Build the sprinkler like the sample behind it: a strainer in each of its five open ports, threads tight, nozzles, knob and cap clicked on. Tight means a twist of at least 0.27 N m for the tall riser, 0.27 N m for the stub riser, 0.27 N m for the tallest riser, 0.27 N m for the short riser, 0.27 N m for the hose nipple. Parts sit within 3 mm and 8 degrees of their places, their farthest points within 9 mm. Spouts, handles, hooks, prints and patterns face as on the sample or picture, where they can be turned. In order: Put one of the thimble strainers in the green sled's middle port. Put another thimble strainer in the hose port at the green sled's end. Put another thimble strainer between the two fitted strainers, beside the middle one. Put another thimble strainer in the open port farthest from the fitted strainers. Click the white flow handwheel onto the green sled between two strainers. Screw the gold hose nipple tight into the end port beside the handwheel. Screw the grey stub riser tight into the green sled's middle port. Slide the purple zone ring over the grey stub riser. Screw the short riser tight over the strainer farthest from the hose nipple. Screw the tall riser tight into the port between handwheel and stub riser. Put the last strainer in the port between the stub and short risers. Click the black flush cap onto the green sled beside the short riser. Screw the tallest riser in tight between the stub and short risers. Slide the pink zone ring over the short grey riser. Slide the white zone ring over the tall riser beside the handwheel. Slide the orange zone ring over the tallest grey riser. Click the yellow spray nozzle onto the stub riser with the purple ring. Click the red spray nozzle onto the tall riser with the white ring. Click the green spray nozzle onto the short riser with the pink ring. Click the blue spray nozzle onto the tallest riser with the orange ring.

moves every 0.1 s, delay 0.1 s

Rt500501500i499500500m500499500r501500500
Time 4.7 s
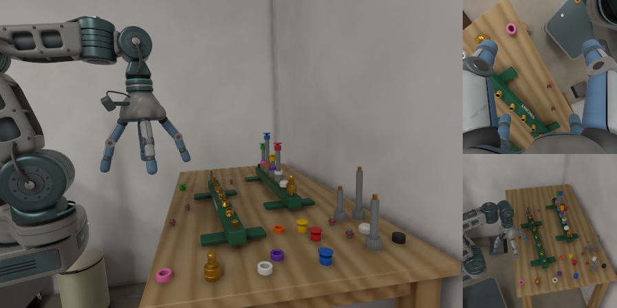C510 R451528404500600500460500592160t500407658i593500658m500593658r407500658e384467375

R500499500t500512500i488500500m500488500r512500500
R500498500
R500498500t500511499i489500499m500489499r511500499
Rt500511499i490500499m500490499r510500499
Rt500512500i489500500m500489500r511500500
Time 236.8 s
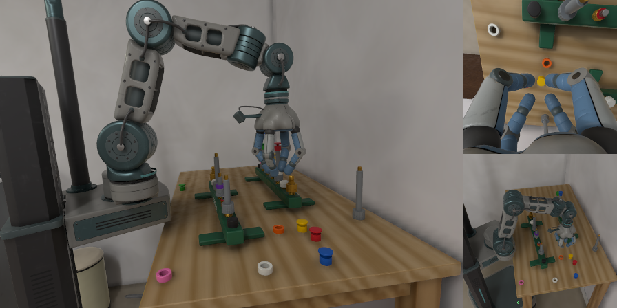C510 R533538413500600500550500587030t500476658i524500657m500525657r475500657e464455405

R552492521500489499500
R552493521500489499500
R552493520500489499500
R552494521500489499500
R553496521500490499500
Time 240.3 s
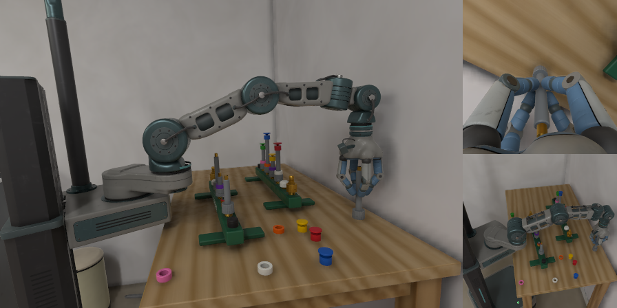C510 R592563434500600500511500599014t500486658i517500658m500519658r483500658e521493427

Rt500508496i490500494m500489494r510500494
Rt500511494i485500491m500484492r515500491
Rm500484492
hold
hold
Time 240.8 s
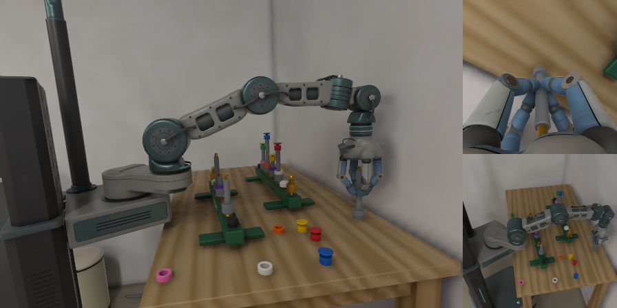C510 R592563434500600500511500599012t500487657i515500657m500518657r485500657e521493427

R493491500500496500500t500512494i481500489m500480490r519500489
R484482500500493500500t500521487i468500478m500467479r532500478
R473477499500488500500t500529480i459500466m500458467r541500466
R465479499500484500500i459500465m500458466r541500465
R461481500500482500500t500528480
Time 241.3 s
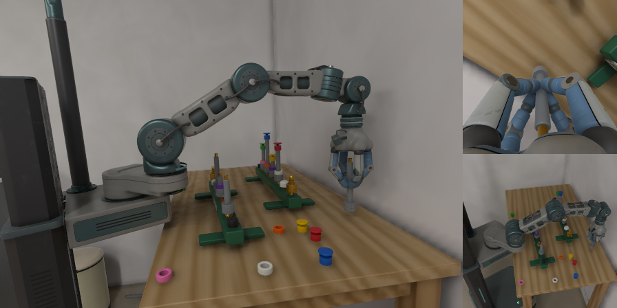C510 R584556434500600500497500600010t500488656i514500657m500517657r486500657e514485425

R460482500500482500500m500458466
R460483500500482501500
R460484499500482501500
R460485499500481501500
R459486499500481501500e466483488
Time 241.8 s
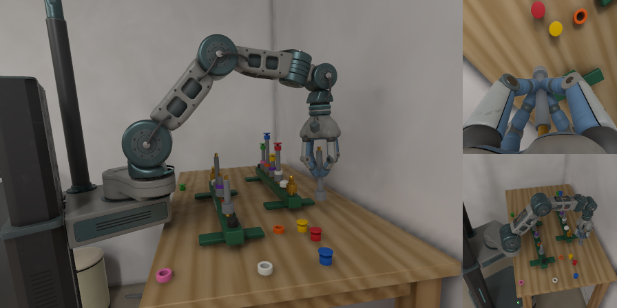C510 R560546435501600500460500592010t500489656i514500656m500517657r486500656e491467418

R460487500500482501500e466486488
R460487500500482501500
R460487500500482501500
R461487500500482501500
R461488499500481501500
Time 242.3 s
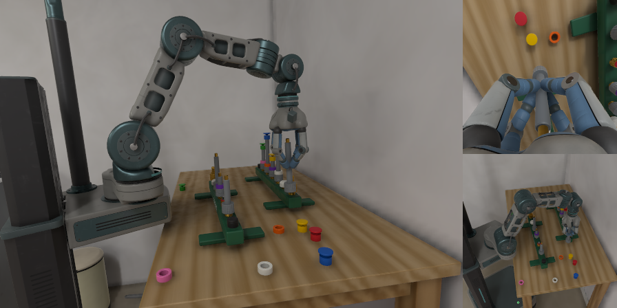C510 R540540435501600500434501575010t500489656i514500656m500517657r486500656e475460414

R460489499500481501500
R460489500500482501500
R460489500500482501500
R461490499500482501500
R461491499500482501500
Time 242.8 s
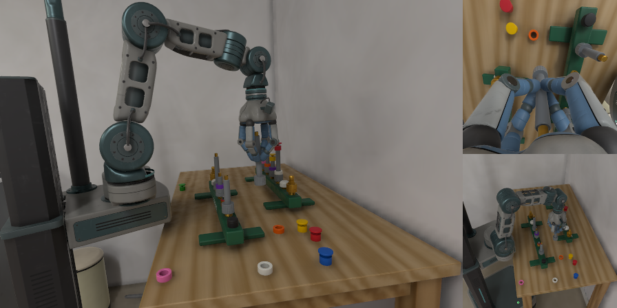C510 R518534436501600500412501548010t500489656i514500656m500517657r486500656e455454409

R460492500500482501500
R461494500500482501500
R464497500500483501500
R469501500500486501500t500527481i459501465m500457465r541501465
R480508500500491501500
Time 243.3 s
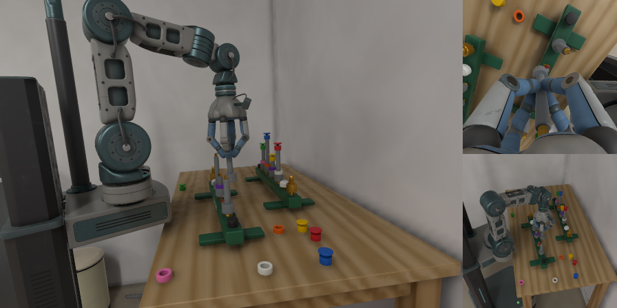C510 R498531437501600500401501517010t500489656i514500656m500517657r486500656e438452401

R491513500500495501500
R497510500i459501465r541501465
Ri459501465r541501465
Ri459501465r541501465
Ri459501465r541501465
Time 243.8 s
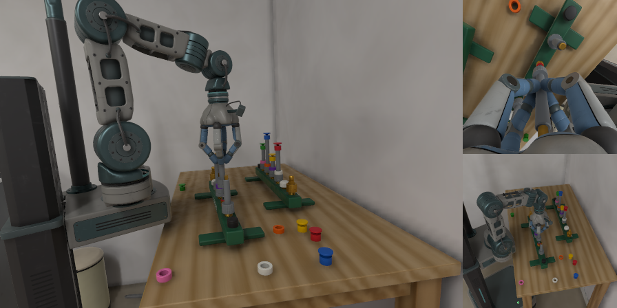C510 R493535437500600500401500510010t500489656i514500657m500517657r486500656e435452399

R501502500500499500500i459501465r541501465
R500509500500492500500i459501465r541501465
R500517499500485500500i459502465r541502465
R501517499500482500500i459502465r541502465
R501513500500481500500i459502465r541502465
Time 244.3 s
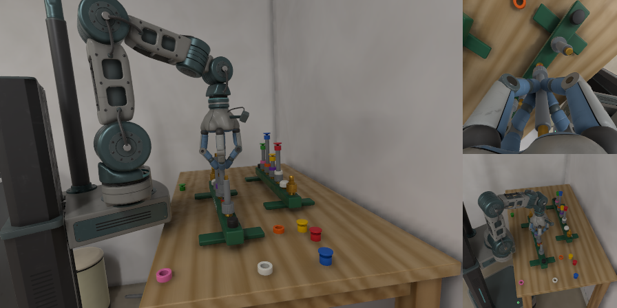C510 R494540437500600500400500495010t500489656i514500657m500517657r486500656e436452400

R500510501500480500500i459502465r541502465
R499509501500482500500t500527482i459502465r541502465
R500509500500488499500i459502465r541502465
R500508499500494500500i459502465m500457464r541502465
R500505500i459502465r541502465
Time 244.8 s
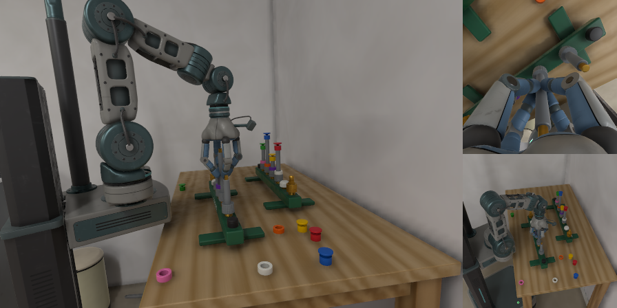C510 R494546437500600500406500465010t500488656i514500656m500517656r486500656e439452401

R499502499500500500500i459502465m500458465r541502465
Ri459502465r541502465
Ri459502465r541502465
R500502499500504500500i459502465r541502465
R499502499500523500500i459502465r541502465
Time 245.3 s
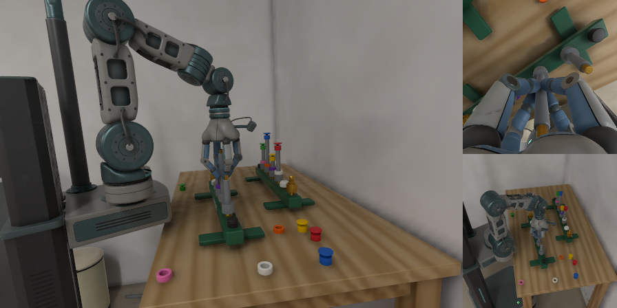C510 R494546437500600500406500467010t500488656i514500656m500517656r486500656e439452401

R499502499500545500500i459502465r541502465
R499502499500555500500i459502465r541502465
R499502499500556500500t500526482i459502465r541502465e497500503
R499502500500556500500i459502465r541502465
R498502500500557500500i459502465r541502465
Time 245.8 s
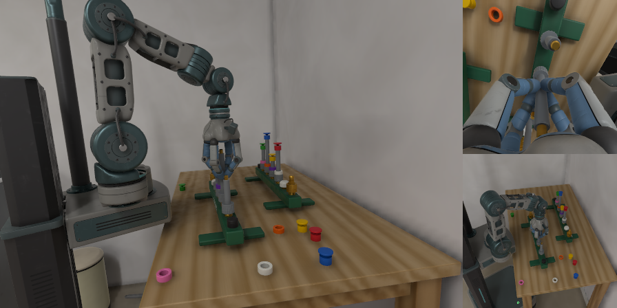C510 R494546437500600500412500547010t500488656i514500656m500517656r486500656e438452401

R499502501500557500500i459502465r541502465
R499501501500557500500i459502465r541502465
R499501501500556500500i459502465r541502465
R500501502500556500500i459502465r541502465
R500501502500557500500i459502465r541502465e497502504
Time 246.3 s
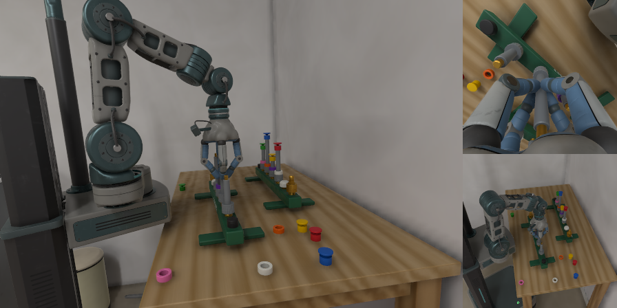C510 R493546436500600500497500600010t500488656i514500657m500517656r486500656e437452402

R501501502500557500500i459502465r541502465
R501501502500556499500i459502464r541502465
R502501501500556500500i459502465r541502465
R502501501500557500500i459502465r541502465
R502501501500557499500i459502465r541502465
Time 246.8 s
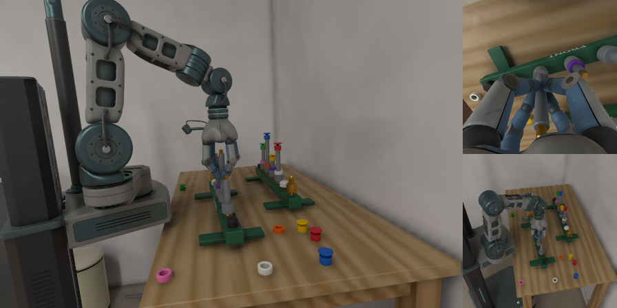C510 R493546437499600500590501544010t500488656i514500657m500517656r486500656e436452403

R503501501500557499500i459502465r541502465
R503501500500557500500i459502465r541502465e498502505
R503501500500557500500i459502465m500457465r541502465
R503501499500557499500i459502465r541502465
R503501498500557500500i459502465r541502465
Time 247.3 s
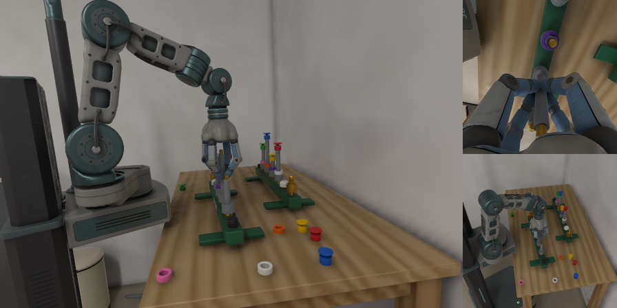C510 R493546437500600500588500453010t500488656i514500656m500517656r486500656e436453404

R503501498500557500500i459502465r541502465
R502501498500557500500i459502465r541502465
R502500497500557499500t500526483i459502465r541502465
R501500497500557500500i459502465r541502465
R501500497500558500500i459502464m500457464r541502464
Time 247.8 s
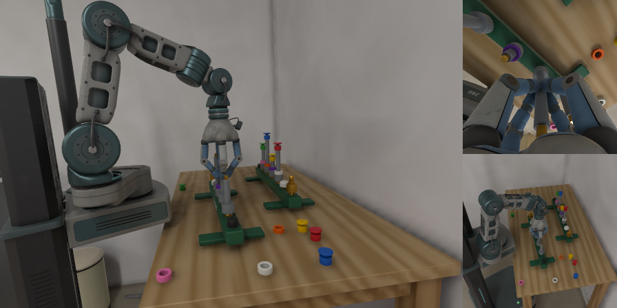C510 R493546438500600500504500400010t500488656i514500656m500517656r486500656e435453405

R500500497500557500500i459502465m500457465r541502465
R500500497500553500500t500520487i467502475m500466475r533502475
R499500497500534500500t500507496i488501493m500487493r512501493
Rt500499500i501500500m500501500r499500500
R499500498t500497500i503500500m500503500r497500500
